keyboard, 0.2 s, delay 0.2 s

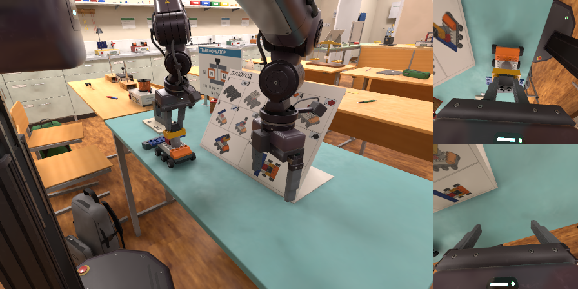R 111 291 429, 0 100 0, 39 0 -92, 110. L -139 275 712, -18 95 24, -81 0 -59, 31. Base. Camera 402, -1 44 90, 100 2 0

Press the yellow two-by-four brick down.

L> x31
